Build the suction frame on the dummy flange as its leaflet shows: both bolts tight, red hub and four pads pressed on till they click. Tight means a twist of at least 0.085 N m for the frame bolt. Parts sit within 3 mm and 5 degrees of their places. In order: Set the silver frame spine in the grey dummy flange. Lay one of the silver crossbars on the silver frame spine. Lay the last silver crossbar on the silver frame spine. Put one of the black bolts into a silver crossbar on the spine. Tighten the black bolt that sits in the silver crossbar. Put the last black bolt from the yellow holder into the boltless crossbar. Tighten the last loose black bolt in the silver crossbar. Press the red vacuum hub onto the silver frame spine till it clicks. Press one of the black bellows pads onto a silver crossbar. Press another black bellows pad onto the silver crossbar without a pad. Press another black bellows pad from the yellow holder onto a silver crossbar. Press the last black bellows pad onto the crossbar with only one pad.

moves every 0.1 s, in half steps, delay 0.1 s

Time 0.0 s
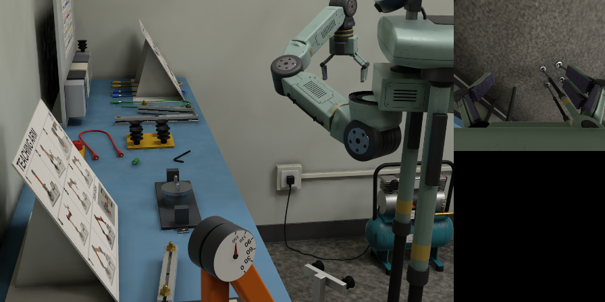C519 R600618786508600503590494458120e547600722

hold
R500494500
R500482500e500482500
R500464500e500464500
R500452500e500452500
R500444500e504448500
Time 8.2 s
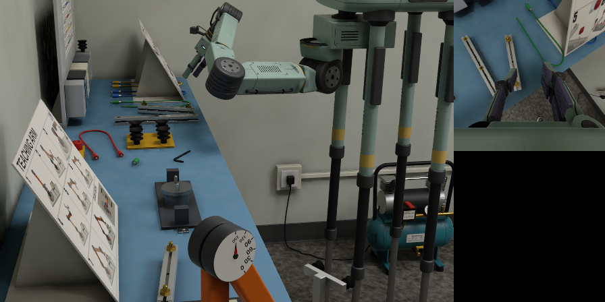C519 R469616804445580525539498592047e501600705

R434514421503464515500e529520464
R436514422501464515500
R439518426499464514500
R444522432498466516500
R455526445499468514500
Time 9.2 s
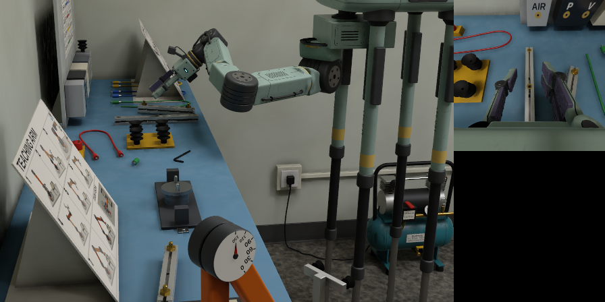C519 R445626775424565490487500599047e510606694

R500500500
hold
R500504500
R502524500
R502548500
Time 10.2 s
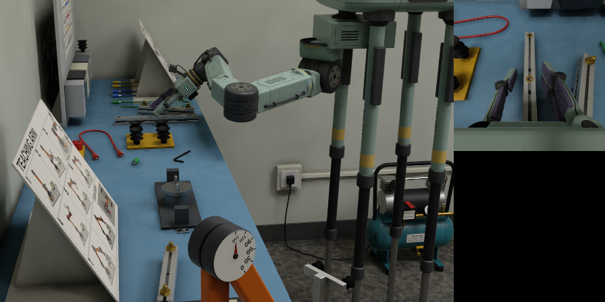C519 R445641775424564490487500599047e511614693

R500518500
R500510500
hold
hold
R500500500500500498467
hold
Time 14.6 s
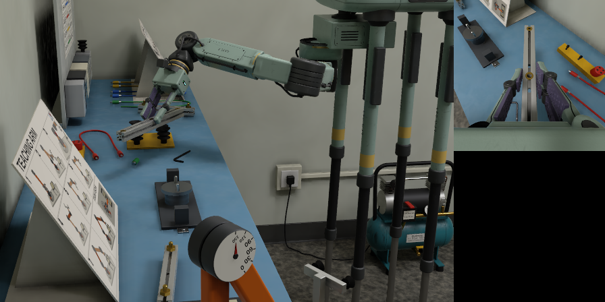C519 R452619673464565433412500547025e553591671

R509488391500470500500
R509490391498470500500
R509490391498470500500
R508488393498470502500
R509490389500470502500
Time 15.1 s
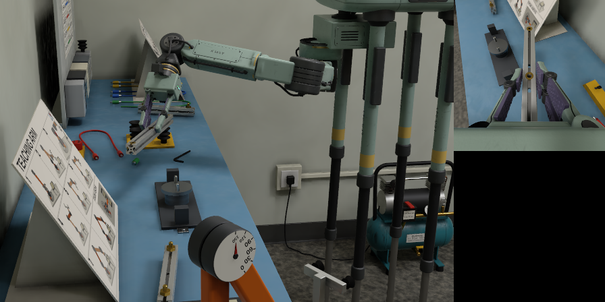C519 R454617645483565426402500522025e552590672

R508494395500470500500
R507500405498470500500
R507508417498470502500
R505520444498474502500
R501526469498480500500
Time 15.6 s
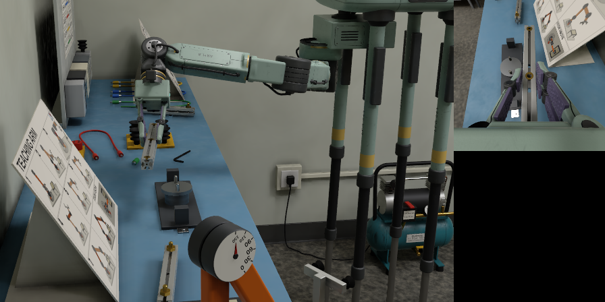C519 R457617618505566425400500494025e543590675

R498518489498490500500
hold
hold
hold
R529506482
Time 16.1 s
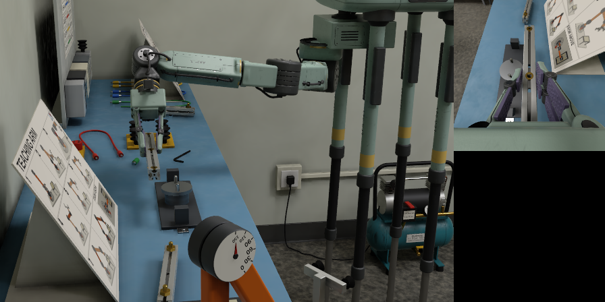C519 R457620614511565425401500485025e538592676

R556510462
R564510455
R551508467
R536506477
R526504483
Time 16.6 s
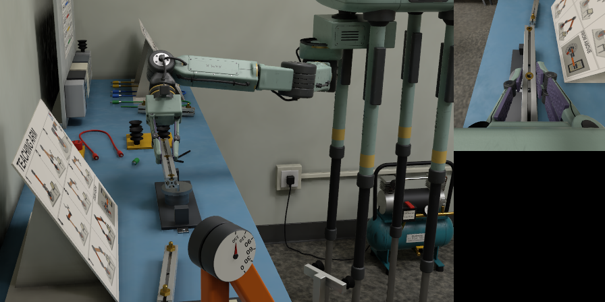C519 R468622607511565425401499485025e549593672

R517502488
R512502491
R507500495
hold
hold
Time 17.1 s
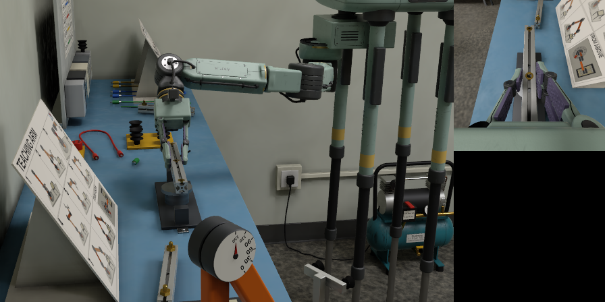C519 R472624603511565425401500485025e553593671

hold
hold
R500508500
R500520500
R500522500
R500516500
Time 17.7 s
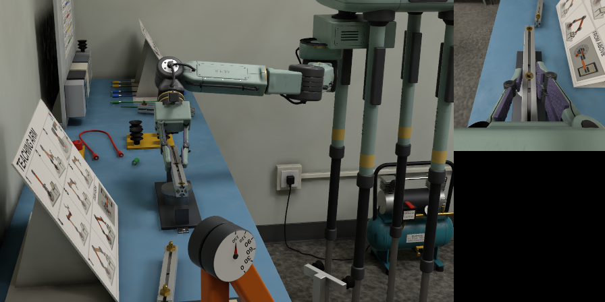C519 R472626604511565425401500485025e553594671

R502512500
R502514500
R500514500
R500512500
hold
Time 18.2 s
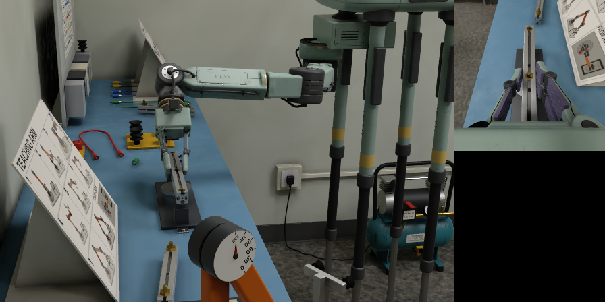C519 R472630604511565425401500485025e553596670

hold
hold
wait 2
R500506500
R500514500
R500518500
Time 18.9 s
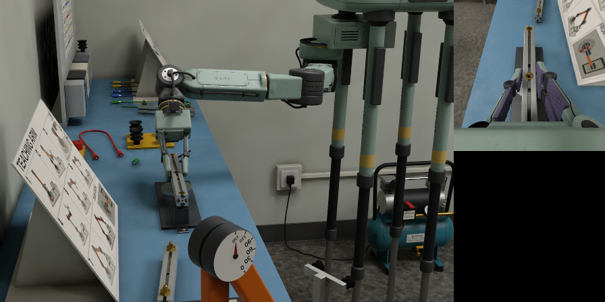C519 R472631604511565425401499485025e553597670

R500512500
R500506500
R500504500500500500516
R500502500
hold
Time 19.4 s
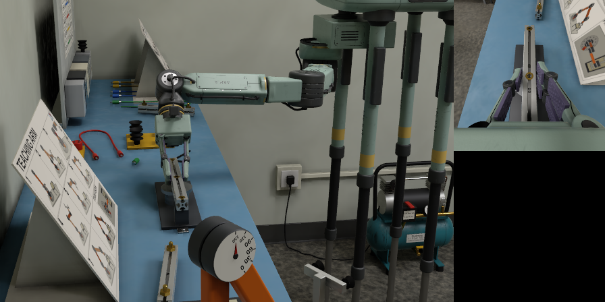C519 R472634603511565425401500485030e553598670

hold
hold
hold
R500464500
R499430506500502500505
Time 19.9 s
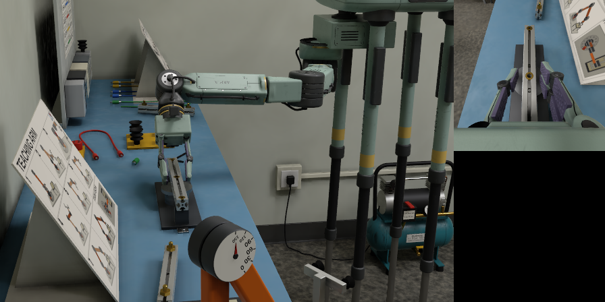C519 R472633604511565425401500485041e553598670

R496422534500510500500
R493440566500518500500
R490468590500524500500
R487490604500528500500
R485500609502530498500
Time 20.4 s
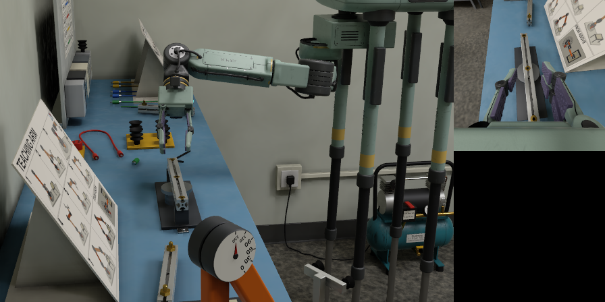C519 R471619618501565424400499498046e559591670

R487504612502530498500
R487502610502530498500
R487504612502530500500
R487504612502530498500
R487502612502530498500
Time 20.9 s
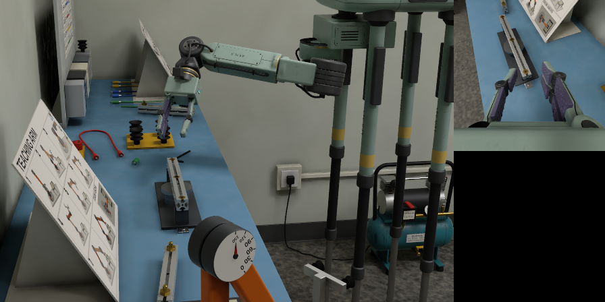C519 R467619646480565427403499525046e566590669

R485502611502530498500
R485502609502530500500
R484504613502530500500
R486504614502530498500
R486504614502530498500
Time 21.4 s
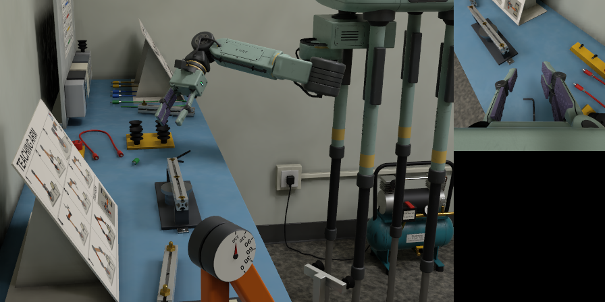C519 R464619675462566435414500550046e565590669

R487502612502530498500
R487502612502532498500
R487502610500532500500
R487502612500530500500
R487502612502530498500
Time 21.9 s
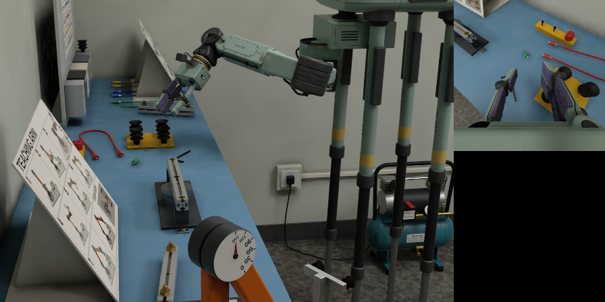C519 R461620704446566448431500572046e557590670

R487502612502530498500
R487502612500530500500
R487502610500530500500
R487502610502532498500
R487500612502532498500
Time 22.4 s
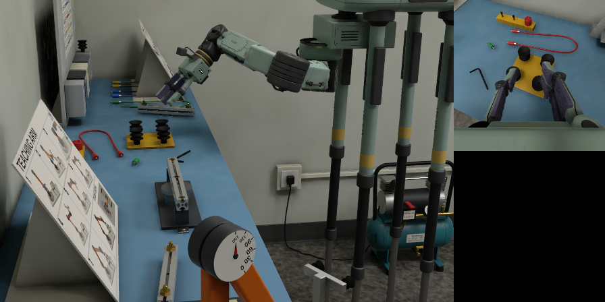C519 R458620733435567464452500588046e542588675

R489500612500532500500
R488502614500530500500
R489502610502530498500
R487502610502530498500
R489500612500532500500
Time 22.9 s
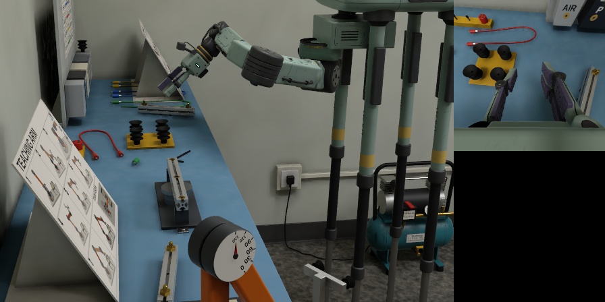C519 R455620762428568483477500597046e525587684

R489502612500532500500
R489502612500532500500
R490506606502532500500
R489512600502532500500
R492518580500528498500
